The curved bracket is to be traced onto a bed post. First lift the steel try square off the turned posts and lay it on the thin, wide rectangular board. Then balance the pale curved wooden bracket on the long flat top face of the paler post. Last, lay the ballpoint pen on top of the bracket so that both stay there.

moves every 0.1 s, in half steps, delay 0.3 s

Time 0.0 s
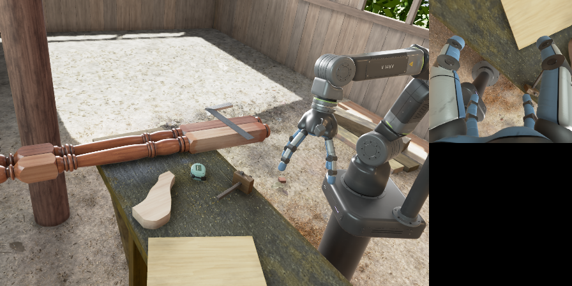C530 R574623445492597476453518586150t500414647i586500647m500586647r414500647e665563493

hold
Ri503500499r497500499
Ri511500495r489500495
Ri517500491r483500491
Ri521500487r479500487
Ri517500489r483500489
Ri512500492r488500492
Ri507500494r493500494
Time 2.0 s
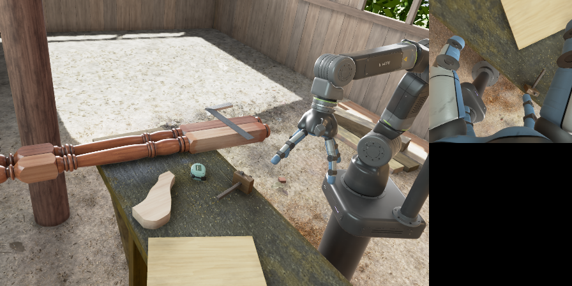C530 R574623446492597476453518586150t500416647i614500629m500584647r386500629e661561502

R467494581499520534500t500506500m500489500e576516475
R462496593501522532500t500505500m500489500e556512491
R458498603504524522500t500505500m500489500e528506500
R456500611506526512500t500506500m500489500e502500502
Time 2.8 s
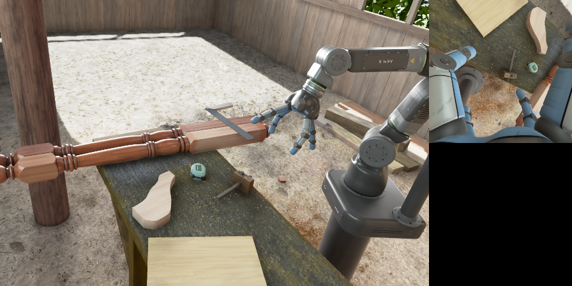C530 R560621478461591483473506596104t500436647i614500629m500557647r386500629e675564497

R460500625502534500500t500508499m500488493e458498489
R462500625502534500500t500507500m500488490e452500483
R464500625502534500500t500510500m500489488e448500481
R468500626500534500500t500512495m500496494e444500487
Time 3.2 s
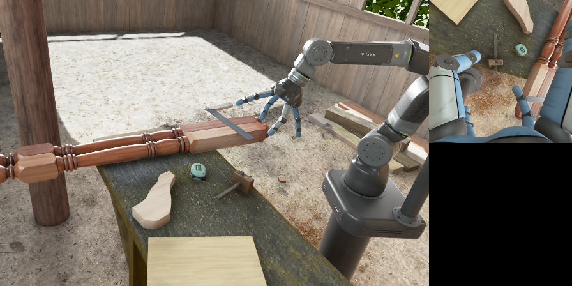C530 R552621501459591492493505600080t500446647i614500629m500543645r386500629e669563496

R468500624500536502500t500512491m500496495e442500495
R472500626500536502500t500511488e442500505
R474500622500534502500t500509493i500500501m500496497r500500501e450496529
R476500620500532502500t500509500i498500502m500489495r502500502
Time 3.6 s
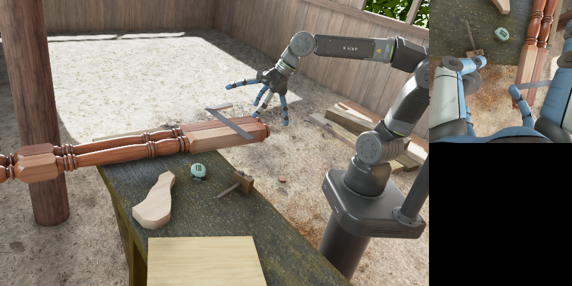C530 R545621524458591501515505599057t500460642i614500629m500533634r386500629e658563494

R480502608498530502500t500499500i500500501m500501500r500500501e465492557
R485502592498526502500t500500496m500503501e469498542
R487504578500522502500t500499496e468502523
R487506572500520504500t500500498e464506507
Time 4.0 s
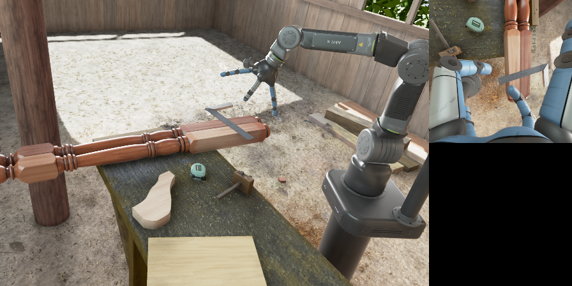C530 R541621546459591509535506594040t500470637i614500630m500526630r386500630e650561502

R487514572500522504500e450510491
R489522574498522504500t500500499e436518477
R489532578498522502500e420526469
R489548582496524500500e404536472
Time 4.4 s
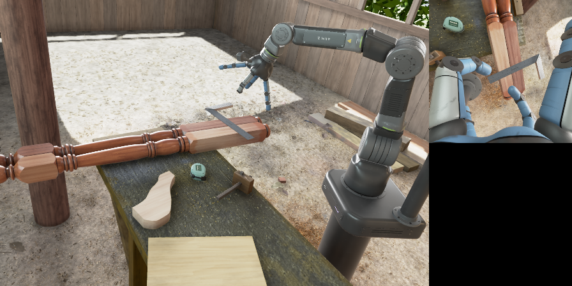C530 R538622560459590514547508588047t500468633i615500629m500531632r385500629e643562504

R489566582494526496500e398542490
R489580576488526486500e390550512
R491586564482524478500
R491588548478522470500
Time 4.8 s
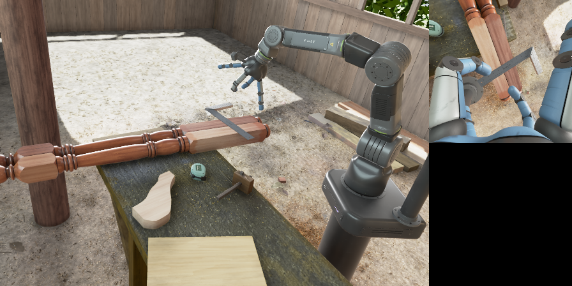C530 R536630574462591518560509580047t500468632i615500629m500532632r385500629e627568500

R493588540479520468500
R493590534479518466500
R495594532479516466500
R496596530482516474500
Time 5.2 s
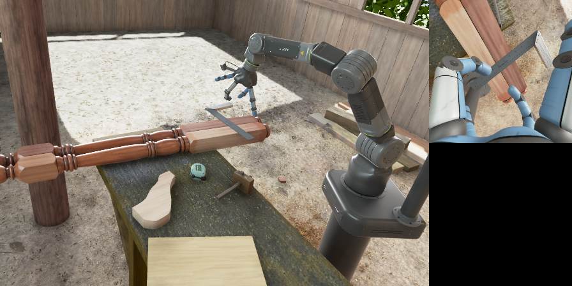C530 R535646584480597511572507569047t500468632i615500629m500532632r385500629e607579507

R496586528488514482500
R498556518
hold
R500504500500500500500
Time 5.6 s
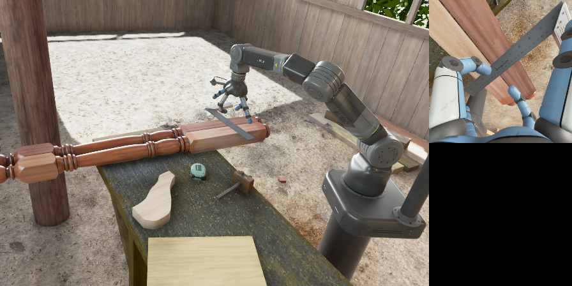C530 R535663589498600501580501561047t500468632i615500629m500532632r385500629e593593518

hold
hold
R502514500
R502530498
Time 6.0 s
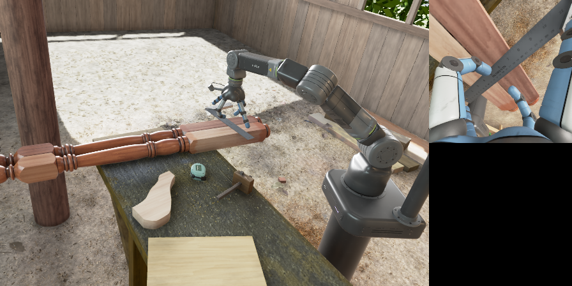C530 R535667590500600500580500560047t500468632i615500629m500532632r385500629e592595519

R502540498
R500534498
hold
R500508498
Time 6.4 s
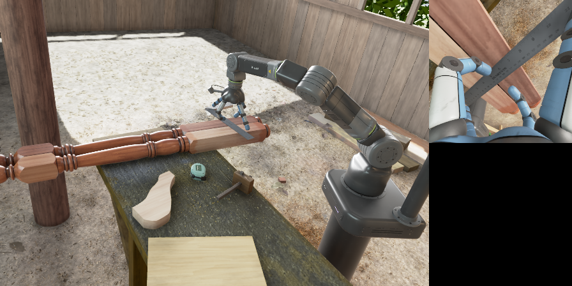C530 R535671590500600500580500560047t500468632i615500629m500532632r385500629e591596519

hold
hold
hold
Rt500502500m500498500
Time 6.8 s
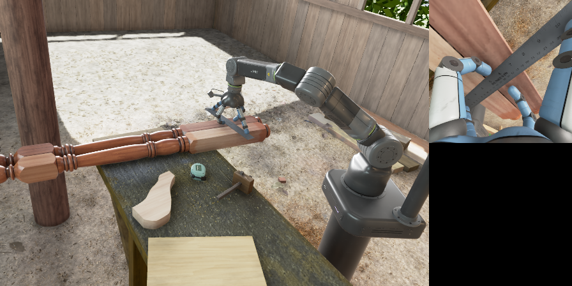C530 R535673589500600500580500560047t500468632i615500629m500532632r385500629e591597519

Rt500504500m500495500
hold
Rt500503500m500495500
Rt500505500m500495500
hold
Rt500504500m500495500
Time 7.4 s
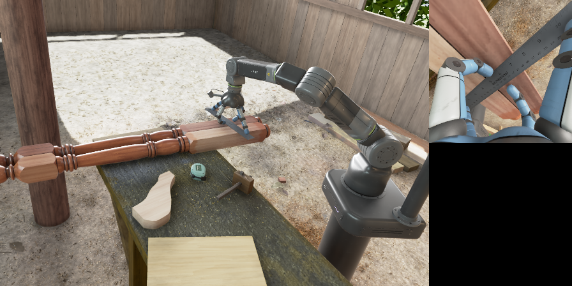C530 R535673590500600500580500560039t500472632i615500629m500527632r385500629e591596519

Rt500503500m500495500
Rt500503500
Rt500503500m500495500
Rt500504500m500495500
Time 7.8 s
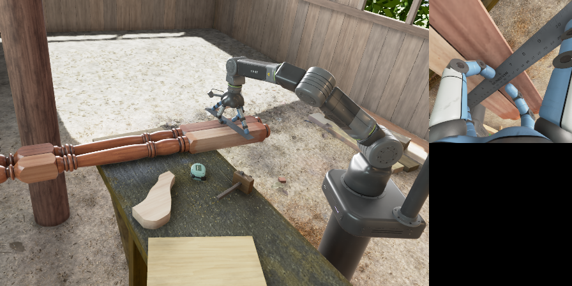C530 R535673590500600500580500560029t500477632i615500629m500522632r385500629e591596519

Rt500504500m500495500
Rt500504500m500495500
Rt500504500m500495500
Rt500504500m500495500
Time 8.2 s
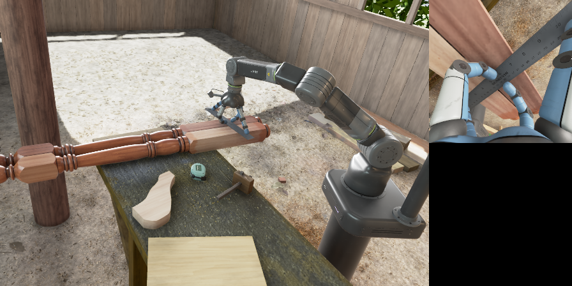C530 R535673590500600500580500560019t500482632i615500629m500516632r385500629e591596519

Rt500504500m500495500
Rt500504500m500495500
Rt500504500m500495500
Rt500504500m500495500
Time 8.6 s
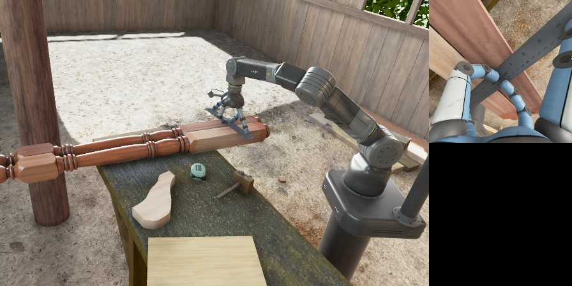C530 R535673590500600500580500560008t500486632i615500629m500511633r385500629e591596519

Rt500505501m500496500
R500498500t500505501
R500488500t500503500m500499499
R500476502t500502498i497500502m500495497r503500502
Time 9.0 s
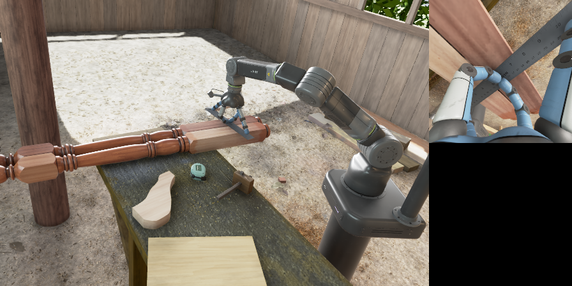C530 R535673590500600500580500560000t500491633i615500629m500506633r385500629e591596519

R500478502t500502497i495500504r505500504
Ri494500505r506500505
Ri495500504r505500504
Ri494500504r506500504
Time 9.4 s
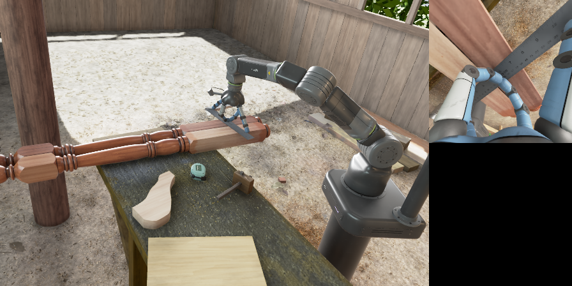C530 R535670590500600500580500560000t500493633i612500631m500505633r388500631e592596519

Ri495500504r505500504
Rt500502498m500497497
Rt500495500i501500500m500504499r499500500
Rt500485501i506500495m500517500r494500495
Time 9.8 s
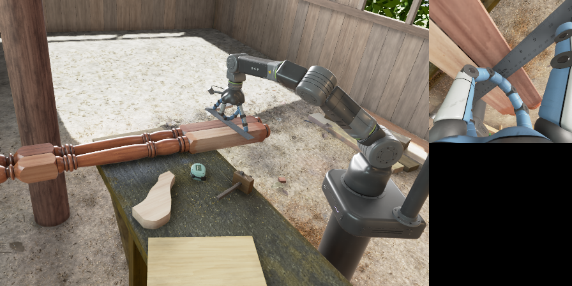C530 R535670590500600500580500560000t500493633i605500636m500505633r395500636e592596519

Rt500478500i509500493m500522500r491500493
Rt500481500i508500493m500523500r492500493
Rt500489500m500514500
Rt500496500
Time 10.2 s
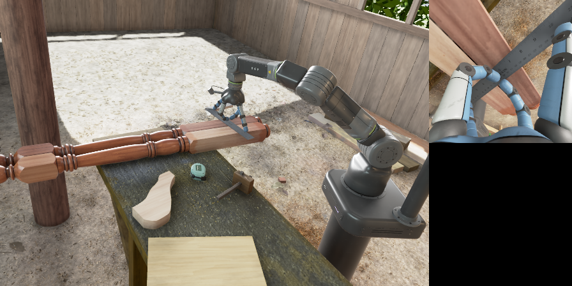C530 R535670590500600500580500560021t500480633i609500634m500517632r391500634e592596519

hold
hold
R500508500
R500516500
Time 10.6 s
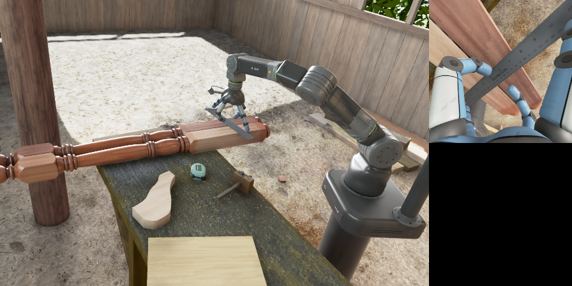C530 R535670590500600500580500560046t500469633i614500629m500531632r386500629e592596519

R500522498
R500520500
hold
R500506500
hold
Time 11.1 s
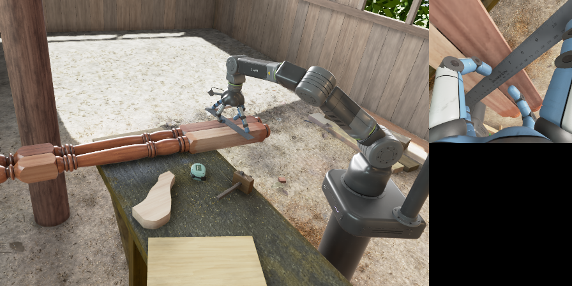C530 R535673590500600500580500560046t500469633i614500629m500531632r386500629e591596519

hold
hold
R500502500
hold
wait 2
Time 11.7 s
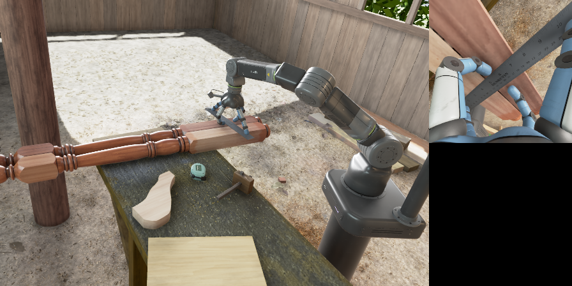C530 R535674590500600500580500560046t500469633i614500629m500531632r386500629e591597519

R500502500t500502500m500498500
Rt500504500m500495500
hold
Rt500505500m500496500
Rt500505500m500496500
Rm500496500
Rt500498500m500496500
Rm500496500
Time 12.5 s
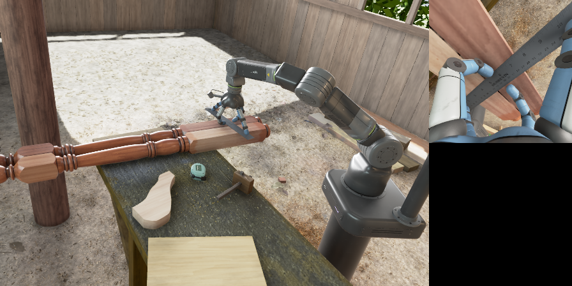C530 R535674590500600500580500560036t500474632i614500629m500526632r386500629e591597519

Rt500504498i498500502m500493497r502500502
Rt500511494i495500505m500486491r505500505
R500500500t500516491i494500505m500480486r506500505
R500488500i494500505r506500505
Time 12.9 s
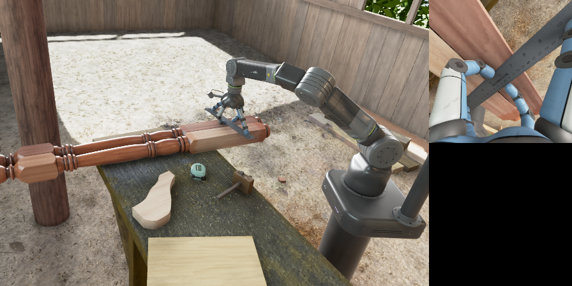C530 R535674590500600500580500560032t500474632i614500629m500522632r386500629e591597519

R500476500t500516491i494500505m500479485r506500505
R500476502i494500505r506500505
Ri494500505m500478484
R500496500i492500506r507499506
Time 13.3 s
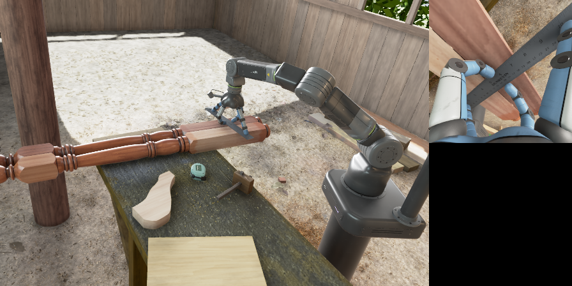C530 R535673589500600500580500560031t500476633i611500633m500522633r389500632e591596519

hold
Rt500515489i492500506r509499507
R498494498502502500500
R498470490502506502500
